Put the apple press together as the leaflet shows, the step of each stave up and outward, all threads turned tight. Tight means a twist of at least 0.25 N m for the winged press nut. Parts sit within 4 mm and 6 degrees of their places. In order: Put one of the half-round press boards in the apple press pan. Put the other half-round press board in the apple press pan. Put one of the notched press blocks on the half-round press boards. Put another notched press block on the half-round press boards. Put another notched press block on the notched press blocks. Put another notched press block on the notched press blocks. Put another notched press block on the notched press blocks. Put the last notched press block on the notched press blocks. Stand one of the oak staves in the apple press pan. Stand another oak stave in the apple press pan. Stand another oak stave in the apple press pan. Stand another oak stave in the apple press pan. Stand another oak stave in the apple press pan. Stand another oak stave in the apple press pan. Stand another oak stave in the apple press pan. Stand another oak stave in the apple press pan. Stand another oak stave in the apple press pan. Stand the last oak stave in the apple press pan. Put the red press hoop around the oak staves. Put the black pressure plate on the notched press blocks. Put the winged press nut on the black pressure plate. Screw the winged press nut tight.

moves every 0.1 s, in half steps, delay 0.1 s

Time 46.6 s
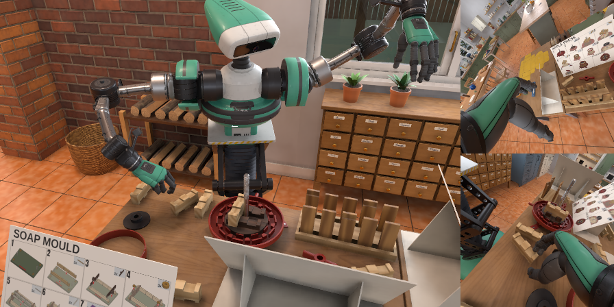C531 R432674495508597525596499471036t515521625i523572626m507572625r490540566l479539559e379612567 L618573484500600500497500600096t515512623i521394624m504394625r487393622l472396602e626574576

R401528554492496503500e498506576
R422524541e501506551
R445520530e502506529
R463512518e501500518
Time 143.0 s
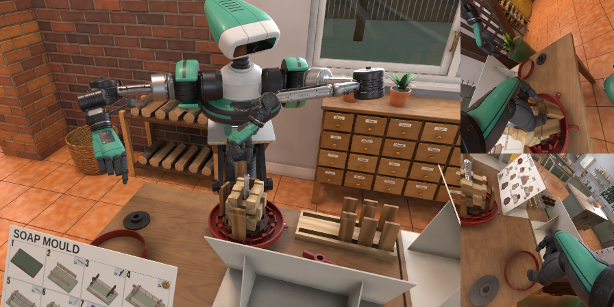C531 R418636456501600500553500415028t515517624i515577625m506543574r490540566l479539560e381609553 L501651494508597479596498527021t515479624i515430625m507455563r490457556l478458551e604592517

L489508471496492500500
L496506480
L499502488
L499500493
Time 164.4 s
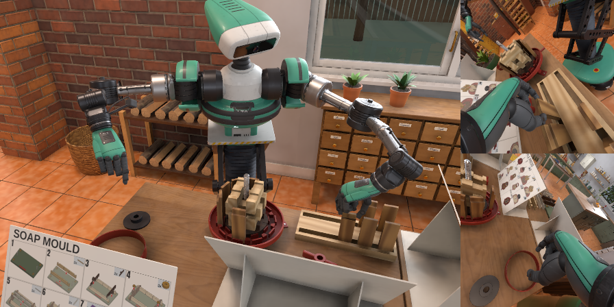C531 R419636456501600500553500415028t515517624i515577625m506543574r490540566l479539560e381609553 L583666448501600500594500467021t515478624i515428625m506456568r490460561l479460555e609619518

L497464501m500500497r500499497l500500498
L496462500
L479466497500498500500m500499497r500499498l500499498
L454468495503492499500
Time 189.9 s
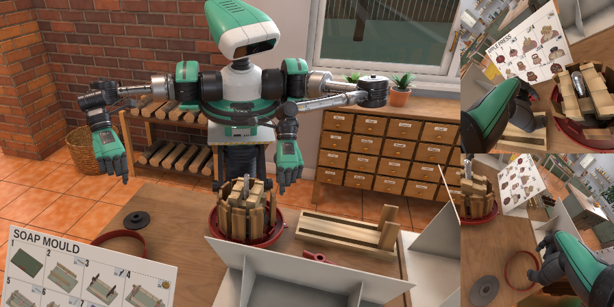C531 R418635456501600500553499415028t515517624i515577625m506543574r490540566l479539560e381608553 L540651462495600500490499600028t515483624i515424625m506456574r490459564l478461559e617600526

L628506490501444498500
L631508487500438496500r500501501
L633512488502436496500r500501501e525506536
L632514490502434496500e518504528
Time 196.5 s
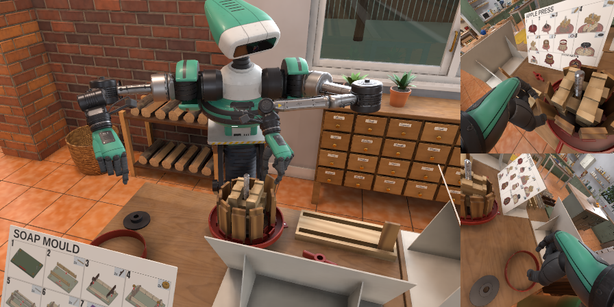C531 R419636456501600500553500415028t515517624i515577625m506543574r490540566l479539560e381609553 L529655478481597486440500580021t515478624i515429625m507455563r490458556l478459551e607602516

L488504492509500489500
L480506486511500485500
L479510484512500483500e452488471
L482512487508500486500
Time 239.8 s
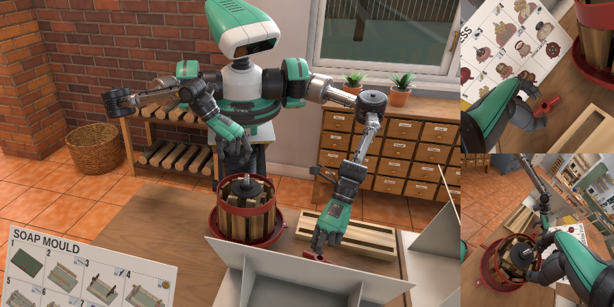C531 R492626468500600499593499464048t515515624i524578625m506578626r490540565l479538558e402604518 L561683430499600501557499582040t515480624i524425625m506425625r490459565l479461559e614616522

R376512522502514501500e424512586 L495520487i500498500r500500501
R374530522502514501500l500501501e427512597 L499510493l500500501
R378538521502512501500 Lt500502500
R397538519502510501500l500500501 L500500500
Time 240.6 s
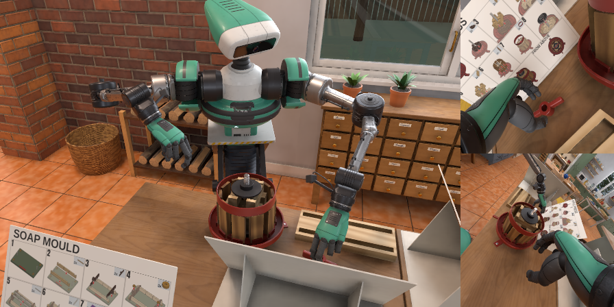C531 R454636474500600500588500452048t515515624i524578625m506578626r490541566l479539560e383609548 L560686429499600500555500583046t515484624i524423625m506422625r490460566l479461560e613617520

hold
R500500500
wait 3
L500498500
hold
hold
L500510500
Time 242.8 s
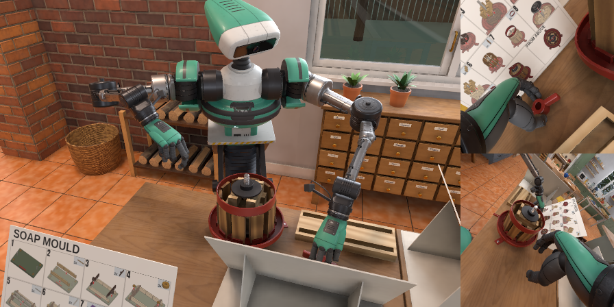C531 R453636475500600500588500452048t515515624i524578625m506578626r490541566l479539560e383609548 L560693428501600500556500583037t515479624i524428625m506427625r490460566l479461560e611621519

Lt500496500i500504500m500505500
Lt500496500i500504500m500505500
Lt500501500i500504500m500505500
Li500504500m500505500
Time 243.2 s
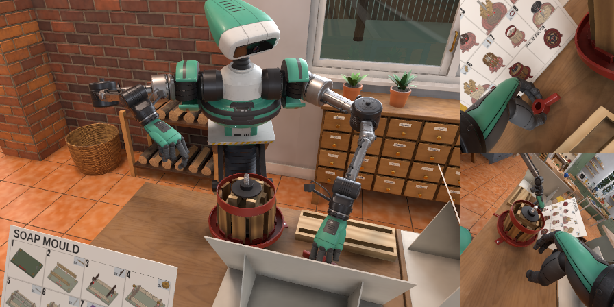C531 R453636475500600500588500452048t515515624i524578625m506578626r490541566l479539560e383609548 L560693428501600500555500583029t515477625i524432625m506433625r490460566l479461560e611621519

Lt500499500i499500500m501500500
Lt501488498i499504499m500503498r500500499l500500499
Lt502478495i499508498m500508497r500500497l500500497
Lt502473491i499512496m499512495l501500497
Lt502475492r500500497
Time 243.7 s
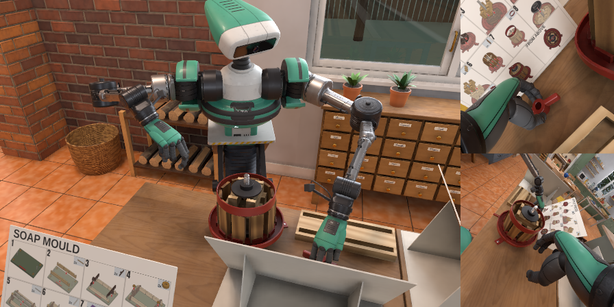C531 R453636475500600500588500452048t515515624i524578625m506578626r490541566l479539560e383609548 L560693428501600500555500583026t515475624i524433625m506435625r490460564l479461557e611621520

L500498500t502475492i498514496m500512495r500500497l501499497
L500486500
L499470502t502475492r500500497l500500498
L494442504r500500497l500500498
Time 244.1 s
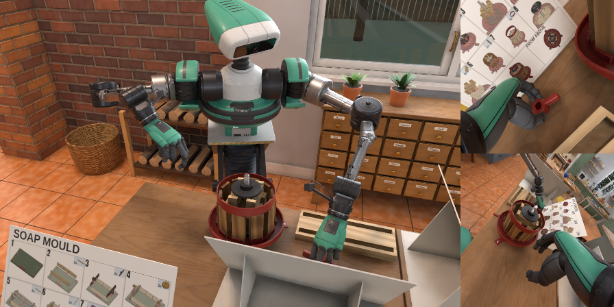C531 R453636474500600500588500452048t515515624i524578625m506578626r490541566l479539560e383609548 L560691428501600500556500583025t515475624i524434625m506435625r490460560l479460554e612620520

L485414509e512462508
L470394517r500499498l500499498e512452508
L454386529e511450509
L441386539e505452504
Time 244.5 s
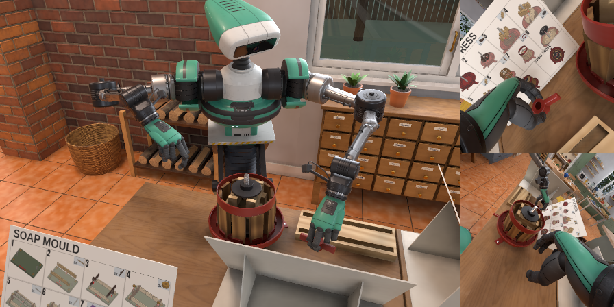C531 R453636475500600500588500452048t515515624i524578625m506578626r490541566l479539560e383609548 L554672432501600500555500583025t515475624i524434625m507435625r490459558l479460552e614611521

L434388543r499499499l500499499e499452502
L430392547
L428396553502498501500
L422402555r500499499
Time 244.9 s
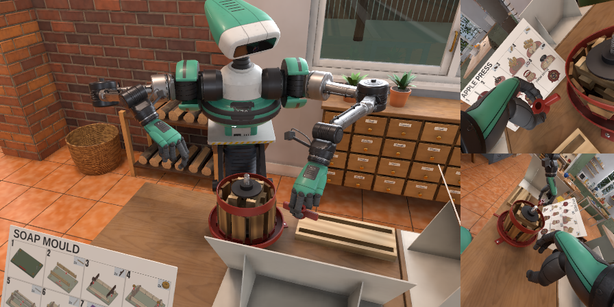C531 R453636475500600500588500452048t515515624i524578625m506578626r490541566l479539560e383609548 L540650441500600499555500584025t515475624i524434625m507435625r490458557l478459551e614602522

L416410559
L408426562e467456481
L403446564501500498500e460458477
L409468560e460468477
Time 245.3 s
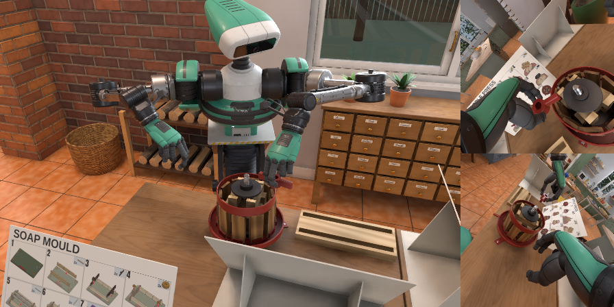C531 R453636475500600500588500452048t515515624i524578625m506578626r490541566l479539560e383609548 L522635453501600500554500584025t515475624i524434625m507435625r490458556l478459551e608594519

L425484549e464474482
L449498536
L467500524
L479502517
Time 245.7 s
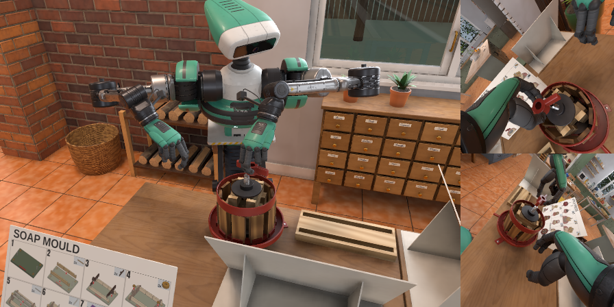C531 R453636475500600500588500452048t515515624i524578625m506578626r490541566l479539560e383609548 L510633461501600500554500584025t515475624i524434625m507435625r490458556l478459551e602590516

L484502510
L490500508
hold
L499498502
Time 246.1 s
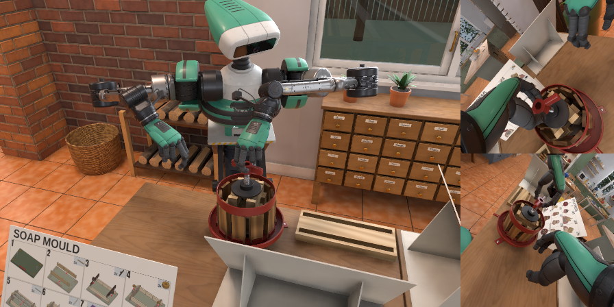C531 R453636475500600500588500452048t515515624i524578625m506578626r490541566l479539560e383609548 L508634463501600500554500584025t515475624i524434625m507435625r490458556l478459551e601590515

hold
hold
L501504498501500503500
L500510496
L500514496502498501500
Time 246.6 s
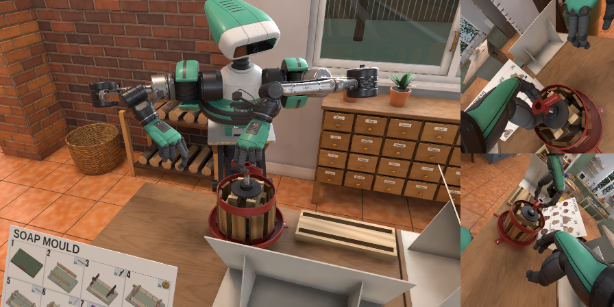C531 R453636475500600500588500452048t515515624i524578625m506578626r490541566l479539560e383609548 L508635463499600501554500584025t515475624i524434625m507435625r490458556l478459551e601591515

L500512500
L499512502
L499512502
L500512500
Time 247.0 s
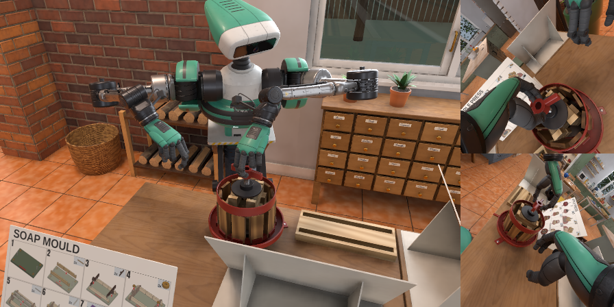C531 R453636475500600500588500452048t515515624i524578625m506578626r490541566l479539560e383609548 L507638463500600501554499584025t515475624i524434625m507435625r490458556l478459551e601592514

L502512501t504474492m499512496
hold
hold
L500500500
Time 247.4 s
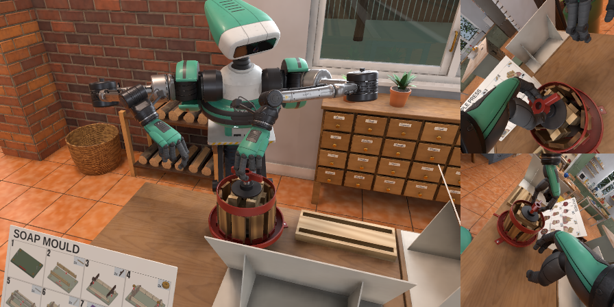C531 R453636475500600500588500452048t515515624i524578625m506578626r490541566l479539560e383609548 L508640463500600501554499584025t516475624i524434625m506436625r490458556l478459551e601593514

hold
L500500500500502500500
L500498500500514500500
L500498500500528500500
L498500499500548500500
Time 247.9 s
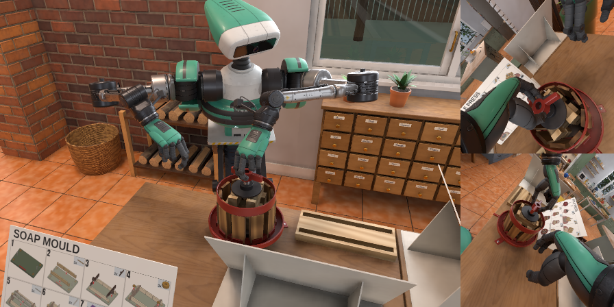C531 R453636475500600500588500452048t515515624i524578625m506578626r490541566l479539560e383609548 L508640463500600501562499579025t517475624i524434625m506436625r490458556l478459551e602594514

L497500501500564500500t500474492e507524499
L497500501502572501500
L497498501502576501500
L497498501499578502500
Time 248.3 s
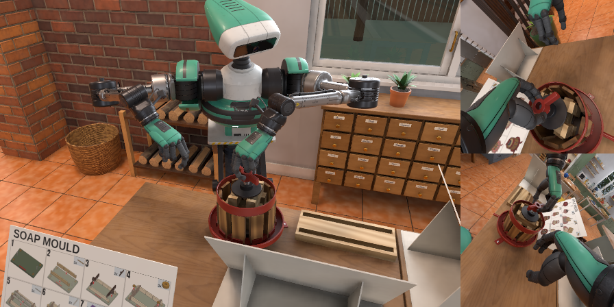C531 R453636475500600500588500452048t515515624i524578625m506578626r490541566l479539560e383609548 L507640463500600502591499541025t517475625i524434625m506436625r490458556l478459551e602600513

L497498501499580502500e471528478
L497498501500580500500
L497498503500578500500
L497498503500576500500
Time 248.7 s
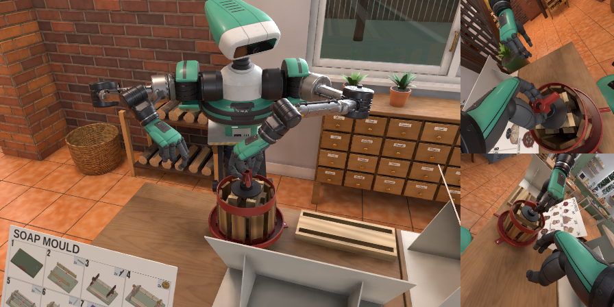C531 R453636475500600500588500452048t515515624i524578625m506578626r490541566l479539560e383609548 L507640463500600501599500487025t517475625i524434625m506436625r490458556l478459551e594606508

L499498502498570499500t499474491m500510496e441504475
L499498502498556499500
L497498501498538499500
L497498501500520500500
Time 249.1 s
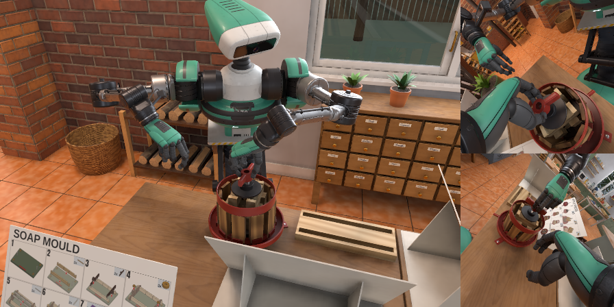C531 R453636475500600500588500452048t515515624i524578625m506578626r490541566l479539560e383609548 L507640463500600501586500449025t516475624i524434625m506436625r490458556l478459551e584607504

hold
hold
L497496501499500497500
hold
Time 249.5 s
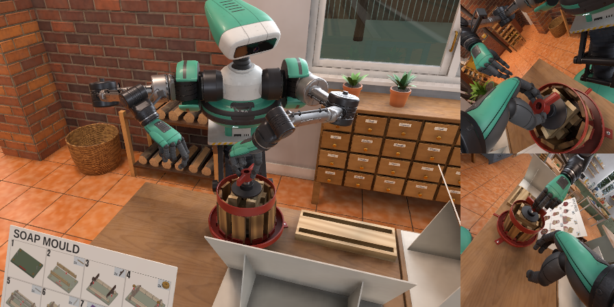C531 R453636475500600500588500452048t515515624i524578625m506578626r490541566l479539560e383609548 L507640463500600501584501446025t516475624i524434625m506436625r490458556l478459551e583607503

hold
L497498501t499480494i499509497m500507497
Lt499493499i500503499m500503499
Lt500501500i500499500m500499500
Lt500501500i500499500m500499500
L500500500t500501500i500498500m500498500
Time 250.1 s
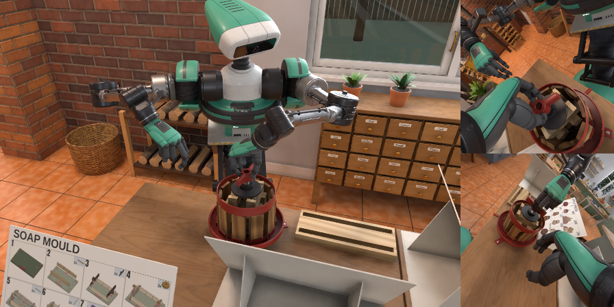C531 R453636475500600500588500452048t515515624i524578625m506578626r490541566l479539560e383609548 L507640463501600501584500446029t516478625i524433625m506435625r490458556l478459551e583607503

Lt500501500i500497500m500497500
Lt499504499i500494500m500493500r500501501l500501501
Lt499507499i500492500m500490500r500503503l501502503
Lt499504500r500502506l500502505
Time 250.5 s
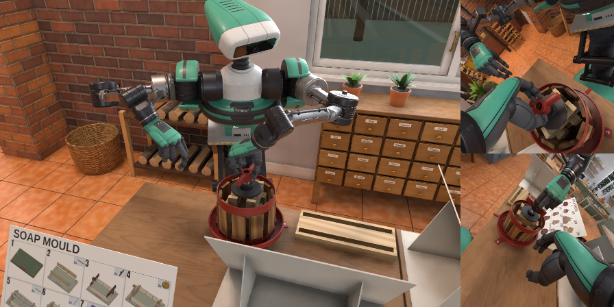C531 R453636475500600500588500452048t515515624i524578625m506578626r490541566l479539560e383609548 L507640463501600501584500446040t516482624i524427625m506428625r490459558l478460552e583607503

Lt499501500
L500496500m501498500r500500503l500500502
L500484500t500499500r500500502l501500502
L499472502r500500502
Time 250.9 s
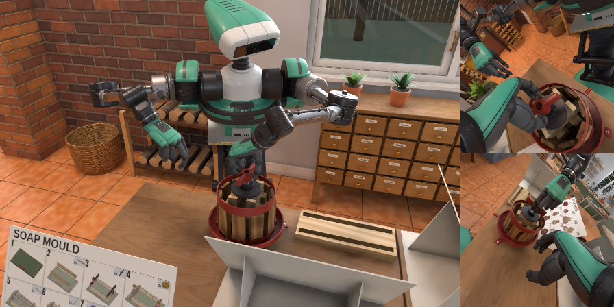C531 R453636475500600500588500452048t515515624i524578625m506578626r490541566l479539560e383609548 L507638463501600501584500446045t515483624i524424625m506423625r490460563l479461557e583606503

L499470506r500500502l500500502
L497476512r500500502l500500502
L494484524r500500502
L490488537e517492506
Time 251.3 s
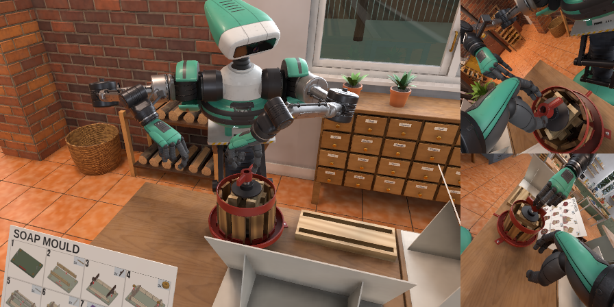C531 R453636475500600500588500452048t515515624i524578625m506578626r490541566l479539560e383609548 L506634465501600501584500446045t515483624i524424625m507423625r490460565l478461559e583605504

L488492541e517492506
L490492537
L495494522
L499498508
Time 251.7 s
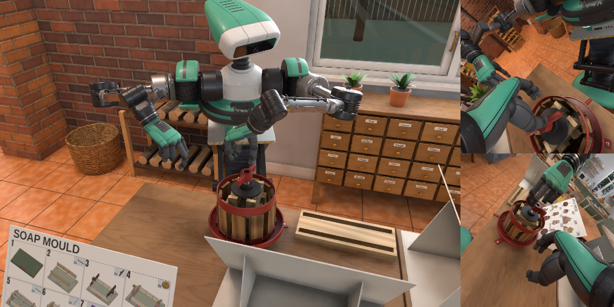C531 R453636475500600500588500452048t515515624i524578625m506578626r490541566l479539560e383609548 L504633472501600500584499446045t515483624i524424625m507423625r490460566l478461559e586604505

hold
hold
hold
Lt515495501i500489500m500496501r500500501
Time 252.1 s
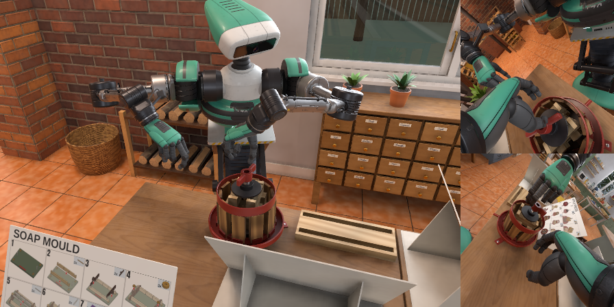C531 R453636475500600500588500452048t515515624i524578625m506578626r490541566l479539560e383609548 L504633472501600501584500446045t516483624i524423625m507423625r490460566l478461559e586604505

Lt541472493i501467495m500483502r500500517l501502505
Lt551451477i502446482m499449495r496473548l497493529
Lt534436461i502453477m498434479r493421545l487457544
Lt496437455i501474483m498454481r493403513l479422521
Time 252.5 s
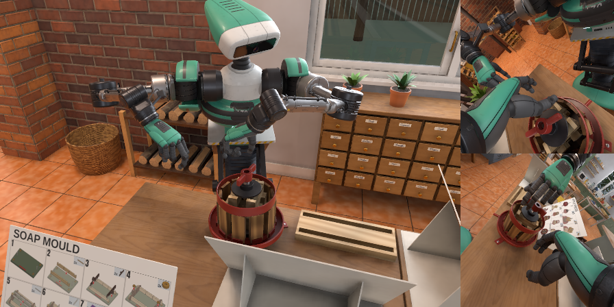C531 R453636475500600500588500452048t515515624i524578625m506578626r490541566l479539560e383609548 L504633472501600501584500446050t571436603i526371610m506372621r486430617l474452593e586604505

Lt485460471i500489491m499477483r497427482l483430496
Lt491485488i500494494m499495495r500478488l495465487
Lt498501501i496507507m499506505r500497498l500489491
Lt499515510i491537524m499544520r501525514l502503503
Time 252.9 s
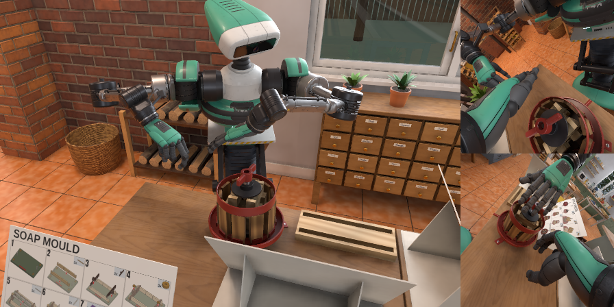C531 R453636475500600500588500452048t515515624i524578625m506578626r490541566l479539560e383609548 L504633472501600501584500446027t559399576i525361602m504353608r483363605l459382591e586604505

Lt490528513i491569527m500589503r504568511l507539514
Lt478539507i495572514m502590463r506590475l515573496
Lt469542496i500553500m503553454r505565450l515568466
Lt477529493i501524496r503525457l504535460
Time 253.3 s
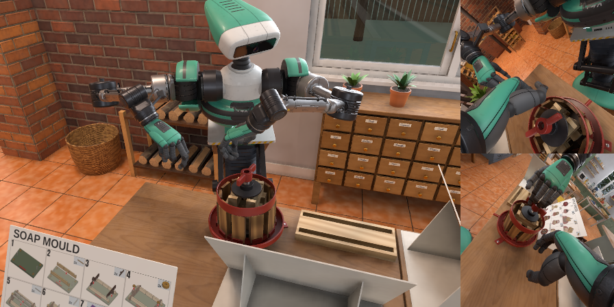C531 R453636475500600500588500452048t515515624i524578625m506578626r490541566l479539560e383609548 L504633472501600501584500446000t532445585i517448626m506455583r489459578l473460576e586604505

Lt486516494i500508498m500503492r501504483l505507477
Lt493505497i500503499m500501494r501501494l504500494
L500502500t498502499m500500495r500500496l501500496
L503510497t498501499
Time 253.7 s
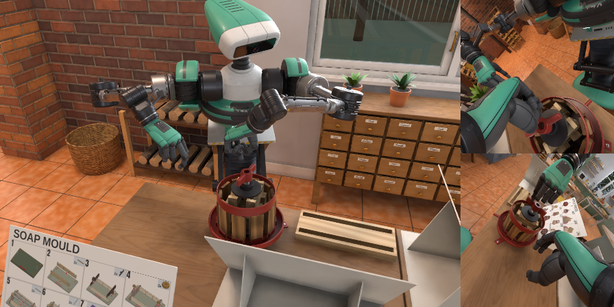C531 R453636475500600500588500452048t515515624i524578625m506578626r490541566l479539560e383609548 L504633472501600501584500446000t523455581i517452625m506457576r490460567l478462562e586604505

L504520495
L504524495
L503524497
L501524498
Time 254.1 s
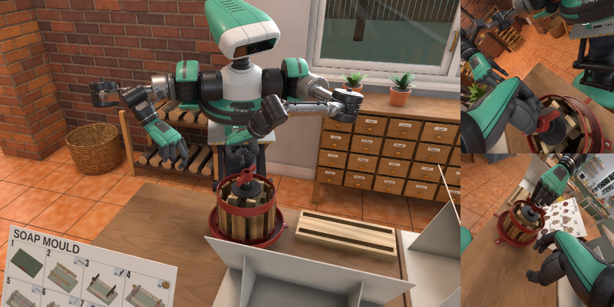C531 R453636475500600500588500452048t515515624i524578625m506578626r490541566l479539560e383609548 L505637471501600501584500446000t521456580i517452624m506456575r490460566l477461560e587606505

L502524501
L512514503
L527506503
L541500497e526498510
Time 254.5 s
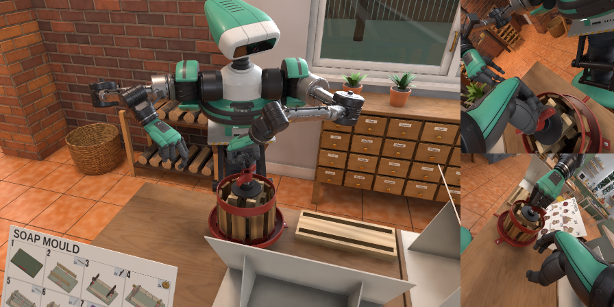C531 R453636475500600500588500452048t515515624i524578625m506578626r490541566l479539560e383609548 L507641472501600501584500446000t521456580i517452624m506456575r490460566l477461560e589608506

L550500486e527496512
L548498467
L538500449
L517502438
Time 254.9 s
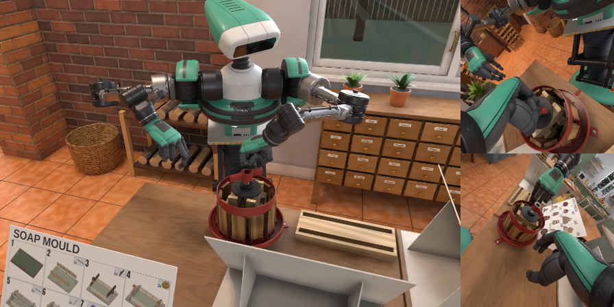C531 R453636475500600500588500452048t515515624i524578625m506578626r490541566l479539560e383609548 L517641464501600501584500446000t521456580i517450625m506456575r490460566l477461560e592608507

L495500434
L469500442i500503499
L450500455i501503499
L437500480e434488485
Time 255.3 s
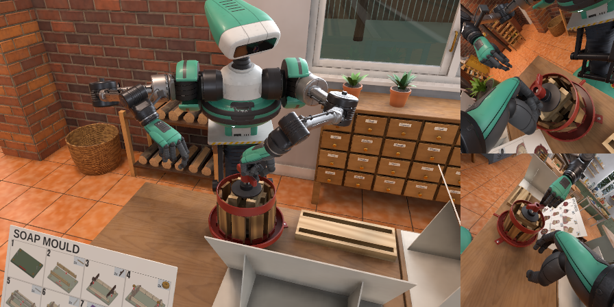C531 R453636475500600500588500452048t515515624i524578625m506578626r490541566l479539560e383609548 L512641454501600502584500446000t521456580i518454624m506456575r490460566l477461560e578607502

L433500502e453490492
L439500527i499498501e485498500
L452502548i499497501e514504504
L477502564
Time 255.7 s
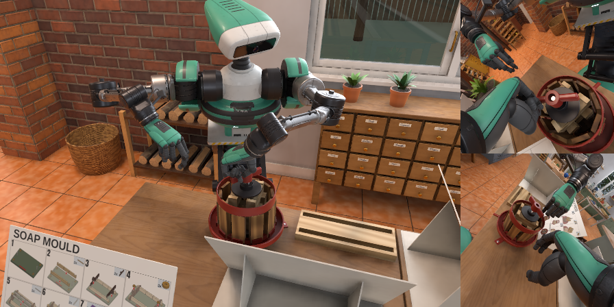C531 R453636474500600500588500452048t515515624i524578625m506578626r490541566l479539560e383609548 L500641458501600501584499446000t521456580i518455624m506456575r490460566l477461560e573606501

L502502569i499498501
L527500561
L546500548i499497501
L561502526e563504522
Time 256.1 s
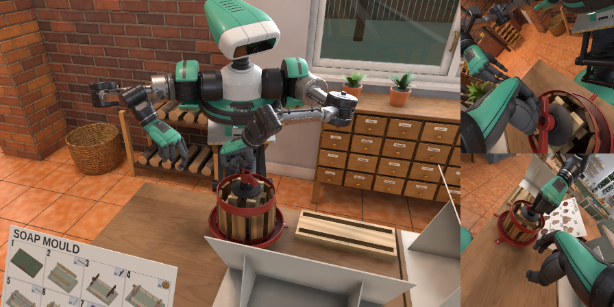C531 R453636475500600500588500452048t515515624i524578625m506578626r490541566l479539560e383609548 L504642470501600500584499446000t521456580i517451625m506456575r490460566l477461560e586608504

L566502504e552500521
L563500478
L550500457
L528500438i500503499
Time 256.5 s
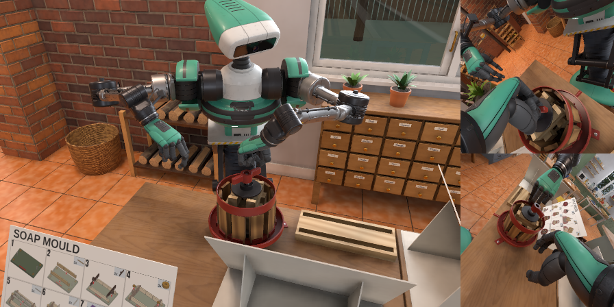C531 R453636475500600500588500452048t515515624i524578625m506578626r490541566l479539560e383609548 L517642465501600501584500446000t521456580i517449625m506456575r490460566l477461560e593608507

L505500432
L478500437i500504499
L457500450i500503499
L441500471
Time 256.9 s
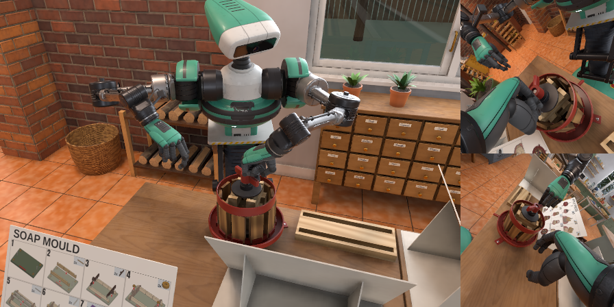C531 R453636475500600500588500452048t515515624i524578625m506578626r490541566l479539560e383609548 L513642454501600502584500446000t521456580i517454624m506456575r490460566l477461560e580607503

L433500492e446490493
L436500519i500499500
L447502540i499498501
L467502558i500498501
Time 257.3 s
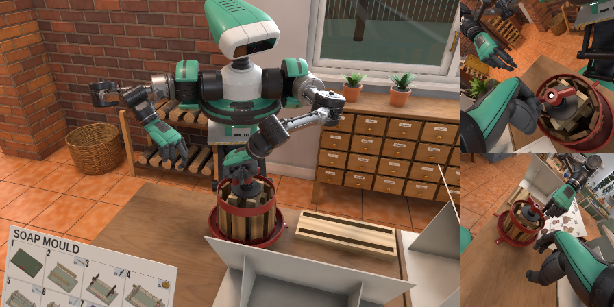C531 R453636475500600500588500452048t515515624i524578625m506578626r490541566l479539560e383609548 L501642457501600501584499446000t521456580i518455623m506456575r490460566l477461560e573607501

L490502566
L517502565i499497501e566506515
L539502555i499497501e571504519
L559500535i499497501e567504522
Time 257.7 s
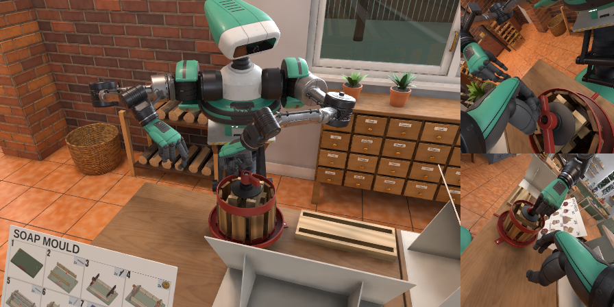C531 R453636475500600500588500452048t515515624i524578625m506578626r490541566l479539560e383609548 L502643469501600500584499446000t521456580i517452625m506456575r490460566l477461560e585608504

L566500515e556506521
L565500488e537504515
L555500466i500502499e515502507
L538500445i500503499e487498494
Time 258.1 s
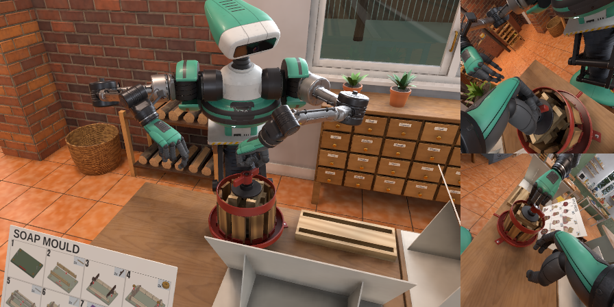C531 R453636475500600500588500452048t515515624i524578625m506578626r490541566l479539560e383609548 L515643468501600500584500446000t521456580i517449626m506456575r490460566l477461560e593609507

L516500435i500502499e463494485
L490502436i501505498e440492477
L465498442i501505498
L446500460i500503499
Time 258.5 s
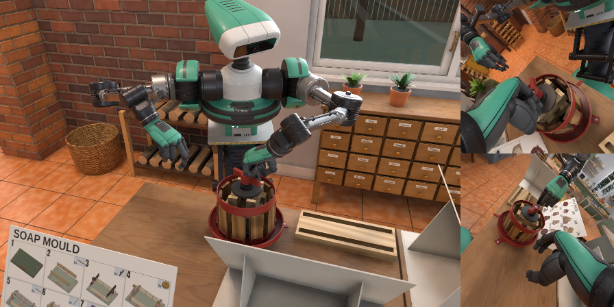C531 R453636475500600500588500452048t515515624i524578625m506578626r490541566l479539560e383609548 L514643455501600501584500446000t521456580i518454623m506456575r490460566l477461560e582607503

L436502482
L434502510i500500501
L440502530
L459502552i499498501e519502502
